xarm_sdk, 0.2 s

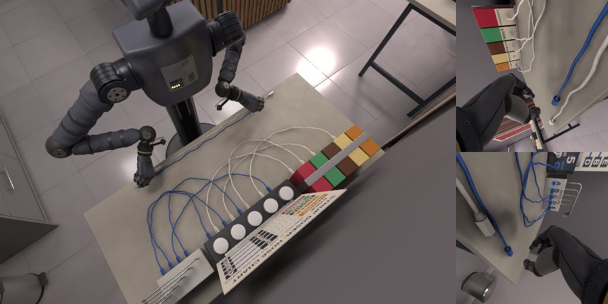R 263 -359 924, 4 -81 -59, 100 8 -5, 13, tips 15 27 124, 15 67 125, 6 43 74, -10 40 66, -21 39 59. L 208 323 924, -11 81 -58, -99 -10 5, 12, tips 15 -28 124, 15 -66 126, 6 -43 74, -10 -40 66, -21 -39 60. Base. Camera 718 -151 1937, -34 18 -92, 52 85 -2
right.set_servo_cartesian([263.2, -359.2, 924.3, -175.2, 53.7, 98.7])
right.set_gripper_position(111)
right.move_thumb(15.2, 27.3, 124.0)
right.move_index(15.1, 66.6, 125.5)
right.move_middle(5.9, 43.2, 73.8)
right.move_ring(-10.2, 40.4, 65.6)
right.move_little(-21.2, 38.8, 59.5)
left.set_servo_cartesian([207.6, 323.3, 923.6, 174.8, 54.2, -88.7])
left.set_gripper_position(109)
left.move_thumb(15.0, -27.5, 124.5)
left.move_index(15.3, -66.4, 125.7)
left.move_middle(6.4, -43.3, 73.8)
left.move_ring(-10.0, -40.4, 65.9)
left.move_little(-21.0, -39.1, 59.5)
base.move(0.0, 0.0, 0.0)

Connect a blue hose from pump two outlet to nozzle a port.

right.set_servo_cartesian([277.2, -357.3, 918.0, -174.8, 53.8, 98.9])
right.set_gripper_position(107)
right.move_thumb(15.2, 26.9, 124.8)
right.move_index(14.9, 66.3, 125.4)
right.move_middle(5.7, 43.4, 74.0)
right.move_ring(-10.3, 40.1, 66.2)
right.move_little(-20.8, 38.9, 59.6)
left.set_servo_cartesian([229.4, 325.2, 917.4, 174.5, 54.0, -89.2])
left.set_gripper_position(110)
left.move_thumb(14.9, -27.5, 124.4)
left.move_index(14.7, -66.8, 125.5)
left.move_middle(6.4, -42.5, 73.3)
left.move_ring(-10.1, -40.5, 65.4)
left.move_little(-20.7, -39.1, 59.5)
base.move(-0.1, 0.0, 0.0)
